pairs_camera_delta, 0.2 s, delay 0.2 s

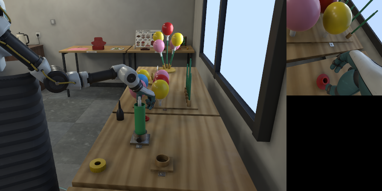R 10 65 1147, 1 94 35, 80 -22 55, 36, tips 15 21 125, 24 73 125, 7 72 125, -10 40 66, -22 39 59. Base. Camera 524, -2 -94 -35

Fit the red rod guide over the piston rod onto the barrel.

position x=+1 y=+26 z=+6 grip=-7 thumb thumb_x=+0 thumb_y=+7 thumb_z=-1 index index_x=-1 index_y=-2 index_z=+0 middle middle_x=-1 middle_y=-3 middle_z=-1 ring ring_x=+0 ring_y=+1 ring_z=+0 little little_x=+0 little_y=+0 little_z=+0 | base forward=+0 left=+0 turn_left=+0.0
